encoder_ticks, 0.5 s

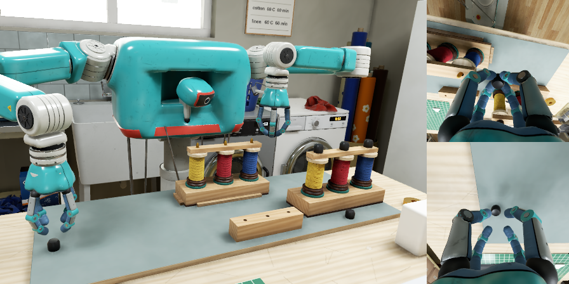R joints 58 72 -62 96 86 -83 -9, 467 -393 71, -1 0 -100, 71 71 -1, 34, tips 0 -24 123, 24 0 123, 0 24 123, -24 0 123. L joints 80 58 -64 132 -83 93 -123, 321 177 180, 0 0 -100, -83 55 0, 14, tips 0 13 122, 13 0 122, 0 -14 123, -15 0 122. Torso joints 482. Base. Camera 1123 -358 422, -88 39 -28, 39 92 5
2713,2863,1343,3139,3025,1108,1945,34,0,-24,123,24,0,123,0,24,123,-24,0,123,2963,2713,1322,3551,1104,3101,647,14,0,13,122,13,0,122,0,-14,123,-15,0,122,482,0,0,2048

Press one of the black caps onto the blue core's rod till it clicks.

2712,2863,1343,3139,3025,1108,1945,34,0,-24,122,24,0,123,0,24,123,-24,0,123,3052,2586,1301,3434,1135,3116,840,0,0,-15,101,-24,0,89,0,26,87,22,0,90,482,0,0,2048
